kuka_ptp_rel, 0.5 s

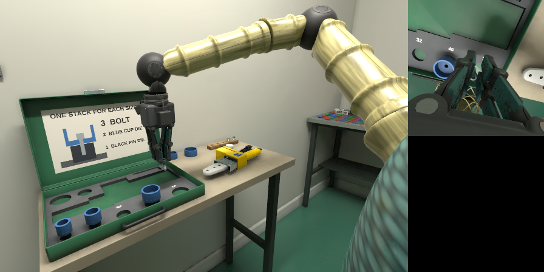R joints 140 39 50 112 -57 -75 70, 653 -160 924, 1 -1 -100, -26 -97 0, 12. Torso joints 406. Base. Camera 202 214 1142, 59 -76 -28, -79 -61 -2

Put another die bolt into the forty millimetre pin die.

PTP_REL {A1 -1.38, A2 -5.24, A3 1.66, A4 1.07, A5 1.02, A6 3.44, A7 5.00}
GRIP(0.1)
